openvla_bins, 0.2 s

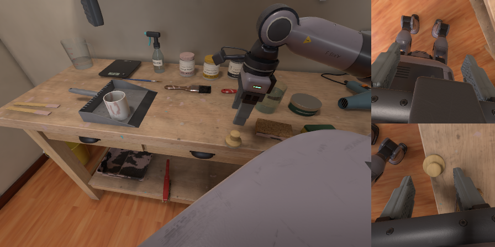R 145 -30 435, -9 71 69, 17 -67 72, 58. L -137 -94 138, 0 73 68, 81 -40 43, 94. Camera 400, 0 -73 -68

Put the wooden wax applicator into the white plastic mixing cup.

128 129 128 128 128 128 157 128 128 128 128 128 128 255
